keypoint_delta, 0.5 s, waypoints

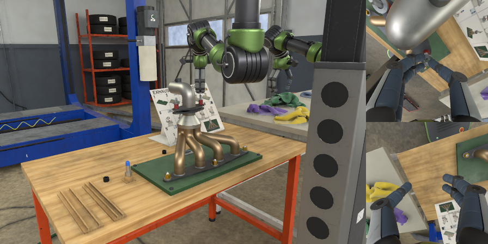R 442 171 1234, 0 100 0, -88 0 -47, 62, tips 0 -40 145, 12 39 146, -12 39 147. L 71 152 1134, 1 100 3, 12 -3 99, 6, tips 0 11 145, 12 -12 147, -12 -11 147. Base. Camera 453, 0 25 97, 100 1 0

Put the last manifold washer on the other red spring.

R500500500504500502496500498t500500500i500500500 L500513500499499494501499505t500491496i500508497m500508497 B500500500
